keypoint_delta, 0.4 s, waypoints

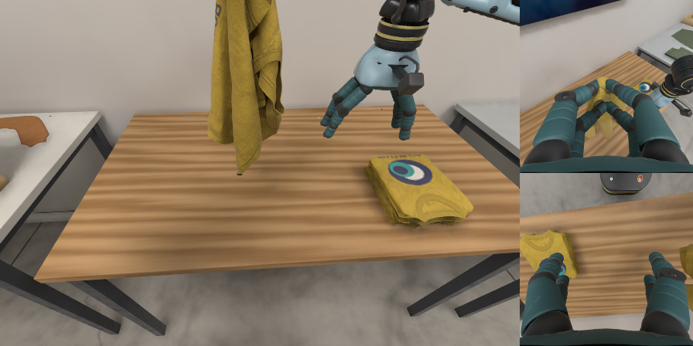R 189 234 351, 0 100 0, -100 0 5, 112, tips 19 -66 131, 19 66 131, -19 66 131, -19 -66 131. L -33 -40 395, 51 50 70, 81 1 -59, 0, tips 19 5 132, 19 -9 132, -19 -4 131, -19 5 131. Base. Head 3 45. Camera 540, 0 71 70, 100 0 0

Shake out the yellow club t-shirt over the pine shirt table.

R500500500500500500500500500 L499499500501500501501500501t500471481i500541469m500537469r500463470
